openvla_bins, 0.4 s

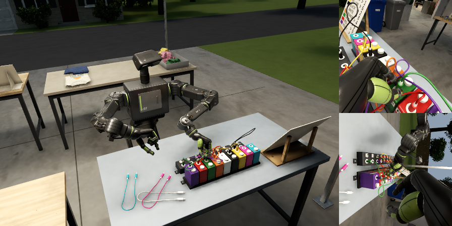R -70 173 1066, 62 78 2, 52 -44 73, 13, tips 15 27 124, 15 66 125, 7 43 74, -10 40 66, -21 39 60. L 197 235 1229, 5 95 -29, -100 5 -2, 0, tips 15 -37 125, 16 -59 126, 7 -45 63, -10 -43 56, -22 -41 51. Base. Camera 935, -4 -87 -49

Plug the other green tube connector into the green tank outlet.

128 128 128 128 128 128 34 128 128 128 128 128 128 128 128 128 128 128 128 128 128 128 129 131 130 128 128 128 0 128 128 128 128 128 128 128 128 128 128 128 128 128 128 128 128 128 128
